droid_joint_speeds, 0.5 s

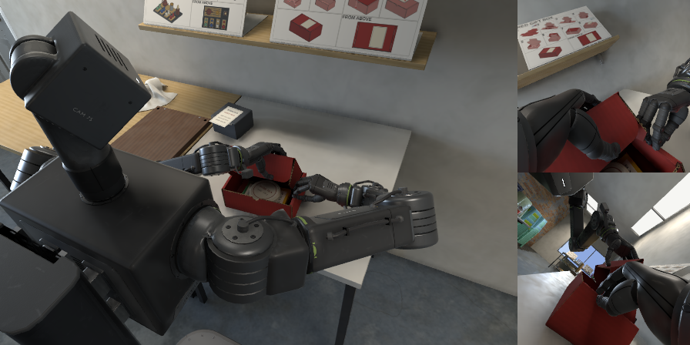R joints 75 43 -121 71 16 68 46, 474 -127 80, -6 74 -67, -6 66 75, 0, tips 13 38 102, 18 50 106, 3 51 106, -11 49 102, -24 43 92. L joints 39 22 -63 121 0 -70 71, 485 -56 162, 33 -39 -86, -90 13 -41, 54, tips 12 -7 103, 18 -74 105, 3 -73 105, -10 -73 102, -23 -75 92. Torso joints 715. Base. Camera -147 -388 817, 62 38 -69, 46 -88 -8

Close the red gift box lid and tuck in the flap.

[0.00, 0.00, 0.00, -0.01, 0.00, 0.00, 0.00, 1.00, 0.000, 0.000, 0.000, 0.000, 0.000, 0.000, 0.000, 0.000, 0.000, 0.000, 0.000, 0.000, 0.000, 0.000, 0.000, -0.16, 0.04, -0.07, -0.02, -0.40, 0.19, 0.12, 0.51, 0.003, -0.004, 0.002, 0.000, 0.002, 0.000, 0.000, 0.000, 0.000, 0.000, 0.000, 0.000, 0.000, 0.000, 0.000, 0.001, 0.000, 0.000, 0.000]
